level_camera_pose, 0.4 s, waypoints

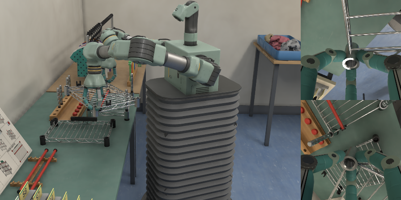R -238 594 1882, -14 97 19, 46 23 -86, 20, tips 0 -19 145, 14 8 145, -17 10 145. L -240 595 1495, 0 99 -16, 51 14 85, 20, tips 0 18 145, 15 -9 145, -16 -9 145. Base. Camera 850, 0 35 94, 100 0 0
R441648720486597519546523414020t500500500i500500500m500500500 L440649624500599484551514585020t500500500i500500500m500500500 B500500500

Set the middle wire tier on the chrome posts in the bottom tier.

R440648720486597520546524414005t499524486i477485484m525478480 L440649623500599484550514586005t500477487i474512483m527521478 B504490470
